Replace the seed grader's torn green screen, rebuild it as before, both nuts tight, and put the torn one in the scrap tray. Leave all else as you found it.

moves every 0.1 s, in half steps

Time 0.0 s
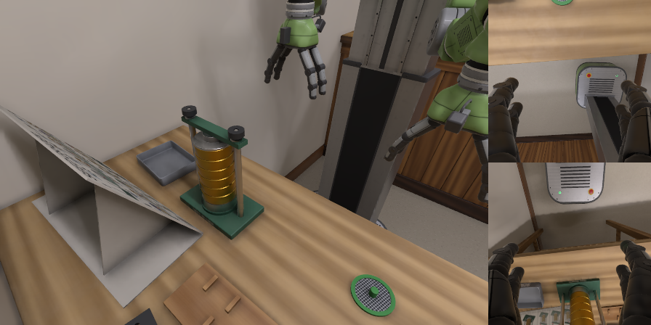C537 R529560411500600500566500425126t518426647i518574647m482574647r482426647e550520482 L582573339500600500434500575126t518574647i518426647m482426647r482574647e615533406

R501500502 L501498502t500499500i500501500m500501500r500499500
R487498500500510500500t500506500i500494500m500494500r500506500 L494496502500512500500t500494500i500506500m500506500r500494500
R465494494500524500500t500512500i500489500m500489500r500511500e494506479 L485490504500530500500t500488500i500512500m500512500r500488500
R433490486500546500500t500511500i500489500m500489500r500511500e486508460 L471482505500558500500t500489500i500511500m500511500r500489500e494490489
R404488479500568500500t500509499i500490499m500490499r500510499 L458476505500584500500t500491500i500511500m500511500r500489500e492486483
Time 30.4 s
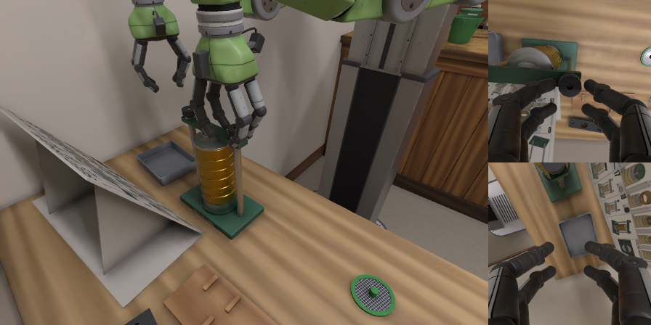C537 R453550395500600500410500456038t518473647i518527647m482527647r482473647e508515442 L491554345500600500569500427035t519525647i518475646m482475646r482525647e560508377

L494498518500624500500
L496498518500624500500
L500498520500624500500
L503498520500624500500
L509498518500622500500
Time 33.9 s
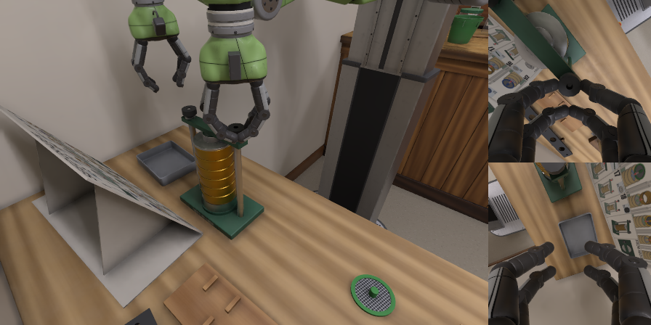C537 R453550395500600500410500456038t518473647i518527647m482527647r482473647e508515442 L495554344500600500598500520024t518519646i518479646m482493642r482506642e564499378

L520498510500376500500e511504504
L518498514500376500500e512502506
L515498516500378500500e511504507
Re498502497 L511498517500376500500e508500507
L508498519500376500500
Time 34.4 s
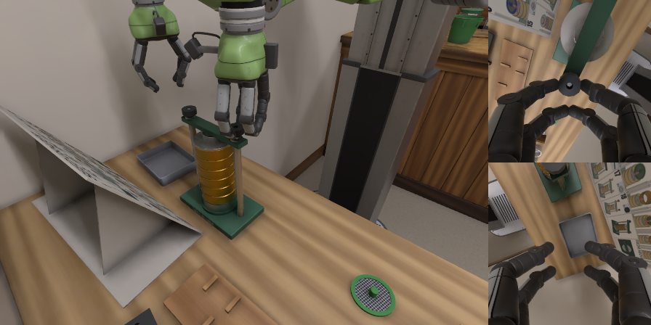C537 R453550396500600500410500456038t518473647i518527647m482527647r482473647e508515442 L499554347500600500525500597024t519519646i518479646m482493642r482506642e568500380

L505498519500376500500e503502508
L501498517498396501500e499508506
L500500513500428500500
L501498507500462500500
L501498502500484500500
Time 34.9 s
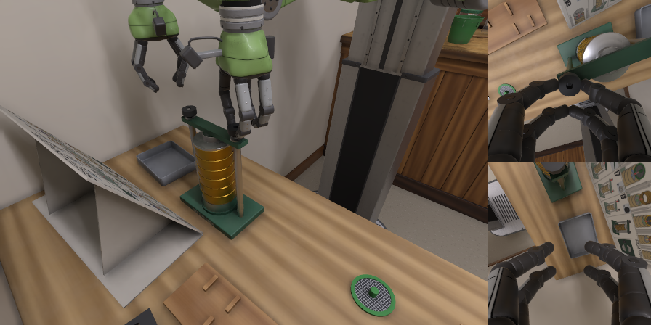C537 R453550395500600500410500456038t518473647i518527647m482527647r482473647e508515442 L498554350500600500459500591024t519519646i518479646m482493642r482506642e568500382

hold
hold
R504496499 L504496502
R513486490500506500500 L504482502
R523476477500512500500 L506470501500502500500
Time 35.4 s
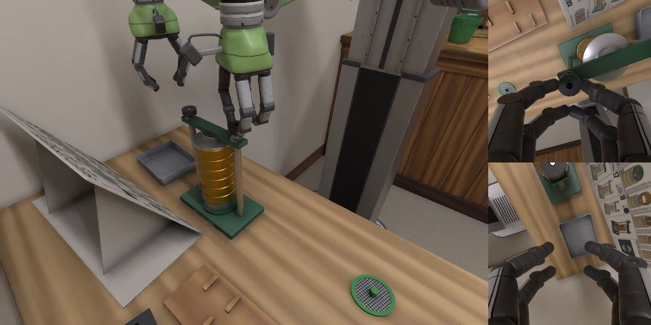C537 R454549394500600500409500458038t518473647i518527647m482527647r482473647e508515442 L498552350500600500459500591024t519519646i518479646m482493642r482506642e568499382

R540470453500520500500 L513464500500504500500e504494499
R555474437500528500500 L527472499500506500500e514502502
R563494428500530500500e519488462 L545500493500508500500e530516502
R559516433500528500500e520502467 L556534484500512500500e540530502
R544524450498522501500e516512475 L553572471502514499500e523526500
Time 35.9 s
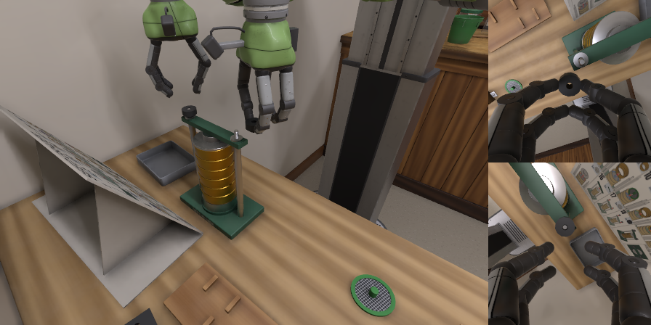C537 R467548378500600501402501481038t518473647i518527647m482527647r482473647e513510435 L507553348500600500466500594024t519519646i518479646m482493642r482506642e574501383

R526520469498516501500 L543598458500518500500
R510514487 L529614456500520500500
R503506498 L518620458500520500500
L507622461498520501500
L504624463498520501500
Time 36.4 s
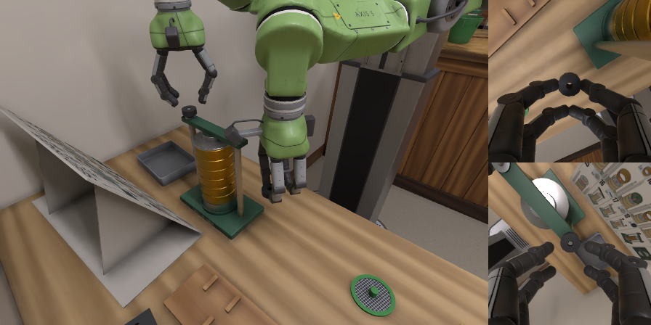C537 R469550375500600500401500485038t518473647i518527647m482527647r482473647e515512433 L513583336501600501482499598024t519519646i518479646m482493642r482506642e577513379

L502622470498518501500
L500614477497518502500
L499592488497514502500i500521492m500506498
L499566496497510502500
L500542500
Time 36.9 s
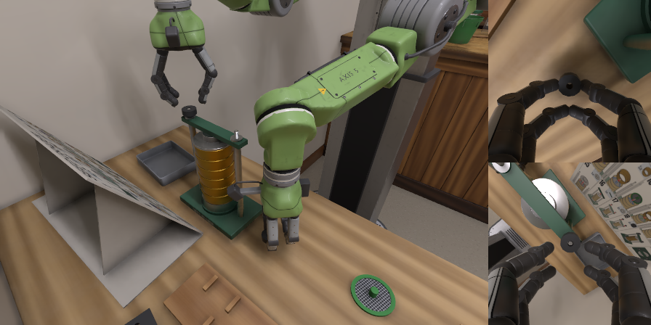C537 R469550375500600500401500485038t518473647i518527647m482527647r482473647e515512433 L513608332501600500495500600024t519519646i518480646m482494642r482506642e573521374

L501528502t500490496i500516494m500504498r500496498
L500514503t500497499i500505498m500501499r500498499
L500506503t500501500i500499500m500499500r500501500
Lt500501500i500499500m500499500r500501500
Lt500501500i500499500m500498500r500502500
Lt500502500i500498500m500498500r500502500
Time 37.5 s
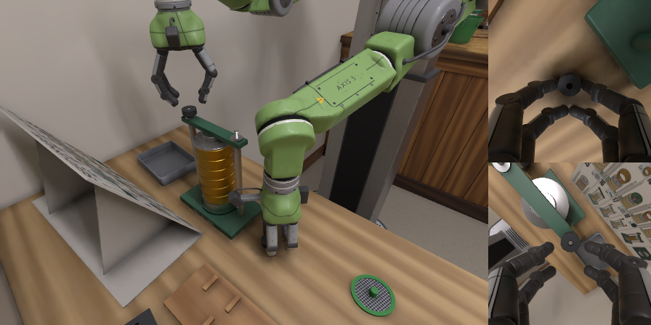C537 R469550375500600500401500485038t518473647i518527647m482527647r482473647e515512433 L513611332501600500495500600029t519522647i518477646m482492642r482507642e572522374

Lt500505500i500494500m500491501r500509501
Lt500506500i500494500m500486503r500515503
Lt500503500i500496500m500486503r500515503
Li500500501m500490503r500511503
R501498504 Li500501500m500494502
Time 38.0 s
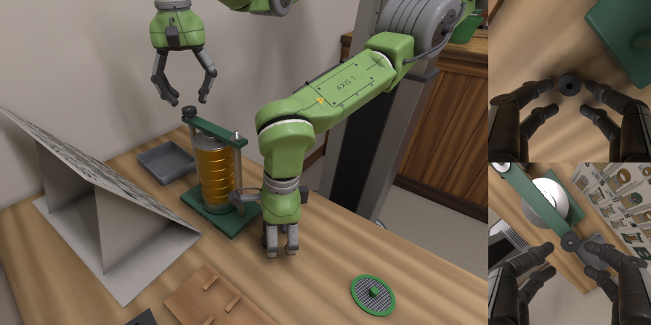C537 R469550375500600500401500485038t518473647i518527647m482527647r482473647e515512433 L513611332501600500495500600040t519527647i518472646m482476645r482523645e573522374

Lr500503501
Li500501500
hold
hold
R500504500500490500500 Lr500501500
R497512500500480500500
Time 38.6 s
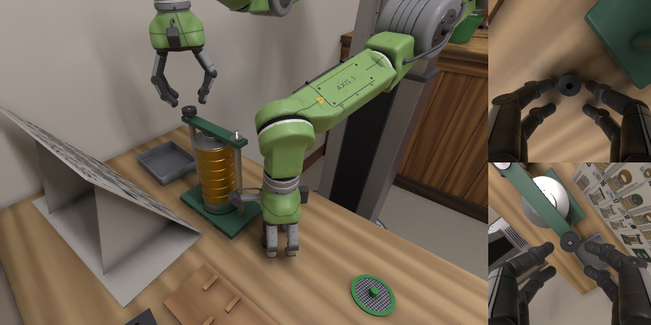C537 R469551375500600500402500481038t518473647i518527647m482527647r482473647e514513433 L513611332501600500495500600038t519527647i518473647m482474646r482526646e572522374

R497522500500484500500e496502498 Le503518500
R498526501t500503500i500497500m500497500r500503500
R502518503t500509500i500491500m500491500r500509500
R502506503t500512500i500488500m500488500r500512500
Rt500503499i500495499m500495499r500505499
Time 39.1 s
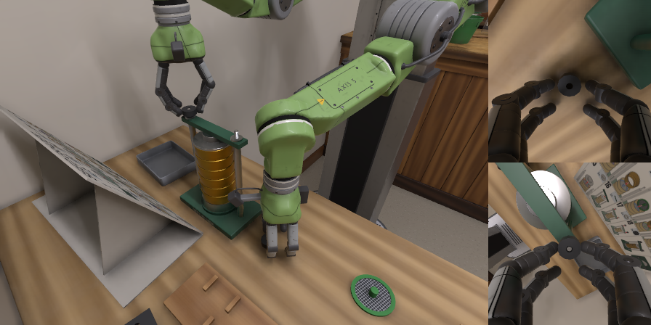C537 R469555375500600500403500476026t518480648i518521648m482518647r482482647e515514433 L513611332500600500495500600038t519527647i518473647m482474646r482527646e573524375

R501500502t500506497i500490496m500492496r500508496
Rt500511495i500483493m500487494r500513494
Rt500513495i500481492m500486494r500514494
R501498502500492500500t500515495i500480493m500488496r500512496 L501496502
R494498499500450500500i500480493m500494498r500506498 L501484502
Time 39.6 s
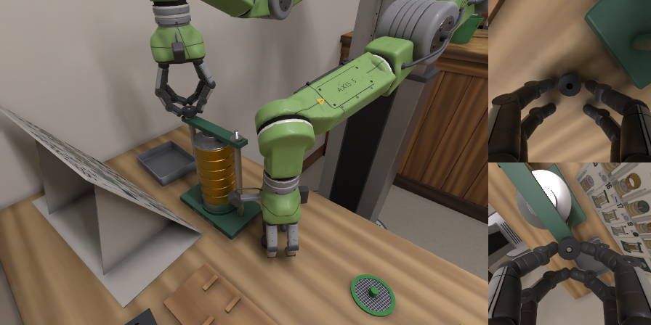C537 R468555374500600500404500471024t519480646i518520646m482506642r482494642e515514433 L513610332501600500495500600038t519527647i518473647m482474646r482527646e573524375

R489498496500404500500 L502472503t500498500i500501500m500501500r500499500
R487498493500380500500 L502460503t500496499i500506499m500506499r500495499
R489498489500376500500 L502452503500502500500t500499500i500501500m500501500r500499500
R492498486498376501500 L507426502500514500500
R495498484498376501500 L514404502502528499500
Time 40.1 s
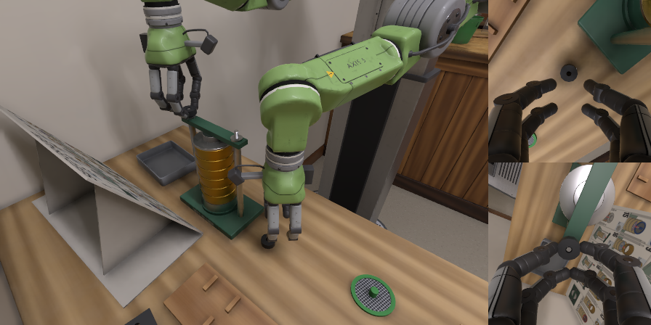C537 R465555371500600500479500402024t519480647i518520646m482506642r482494642e513509431 L514596332500600499501501600034t519525647i518475647m482476646r482525646e576522377

R500498484500376500500 L520386502502546499500
R505498483500376500500 L521378501502560499500e514472504
R509498485500376500500e499484493 L524374501502566499500e511470501
R512498486500376500500e504480492 L524374501502568499500e502480496
R514498489500376500500 L524380501500562497500
